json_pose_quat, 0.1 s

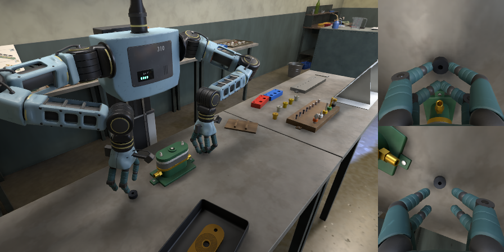R 315 -282 66, -9 -6 -99, 57 -82 0, 37, tips 19 -27 131, 19 27 131, -19 27 131, -19 -27 131. L 329 54 21, 0 -11 -99, 100 -2 0, 21, tips 19 18 130, 19 -20 131, -19 -6 126, -19 4 126. Base. Camera 834 -503 554, -63 60 -49, 70 72 -2
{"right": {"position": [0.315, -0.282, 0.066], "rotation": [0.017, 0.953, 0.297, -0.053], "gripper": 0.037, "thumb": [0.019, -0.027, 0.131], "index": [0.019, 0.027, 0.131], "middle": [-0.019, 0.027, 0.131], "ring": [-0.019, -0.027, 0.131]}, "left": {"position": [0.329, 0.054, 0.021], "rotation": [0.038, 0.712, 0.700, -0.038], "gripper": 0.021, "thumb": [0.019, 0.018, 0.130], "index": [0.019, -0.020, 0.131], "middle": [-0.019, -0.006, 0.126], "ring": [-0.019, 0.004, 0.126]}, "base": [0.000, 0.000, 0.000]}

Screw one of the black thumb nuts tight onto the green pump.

{"right": {"position": [0.315, -0.281, 0.066], "rotation": [0.016, 0.954, 0.296, -0.052]}, "left": {"position": [0.329, 0.054, 0.027], "gripper": 0.006, "thumb": [0.019, -0.005, 0.119], "index": [0.019, 0.014, 0.113], "middle": [-0.019, 0.012, 0.115], "ring": [-0.019, -0.013, 0.115]}}
